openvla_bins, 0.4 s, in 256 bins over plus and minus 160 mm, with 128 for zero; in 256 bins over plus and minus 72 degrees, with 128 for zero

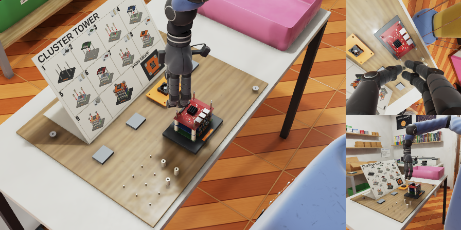R 5 -43 1210, -5 78 63, 24 62 -75, 0, tips 0 -13 176, 15 12 178, -15 6 176. Camera 1088, 0 -62 -78

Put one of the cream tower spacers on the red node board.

128 127 129 128 128 128 1 128 128 128 128 128 128 128 128 128
